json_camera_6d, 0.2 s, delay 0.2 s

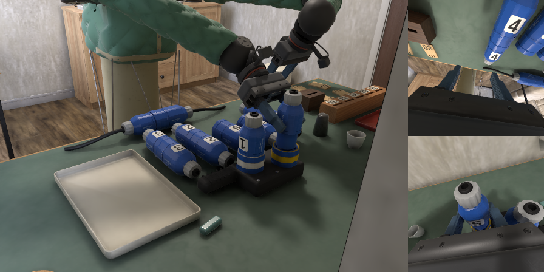R 182 -29 763, 50 78 -38, -80 25 -55, 53. L 205 -170 1032, -34 58 74, -79 25 -56, 68. Camera 1205, 2 -89 -45
{"right": {"position": [0.182, -0.029, 0.763], "rotation": [0.331, -0.578, -0.746, -0.797, 0.252, -0.549], "gripper": 0.053}, "left": {"position": [0.205, -0.170, 1.032], "rotation": [0.506, 0.776, -0.375, -0.794, 0.249, -0.555], "gripper": 0.068}}

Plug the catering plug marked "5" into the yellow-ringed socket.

{"right": {"position": [0.182, -0.020, 0.768], "rotation": [0.328, -0.579, -0.747, -0.798, 0.253, -0.547], "gripper": 0.043}, "left": {"position": [0.205, -0.170, 1.032], "rotation": [0.506, 0.776, -0.375, -0.793, 0.249, -0.556], "gripper": 0.068}}
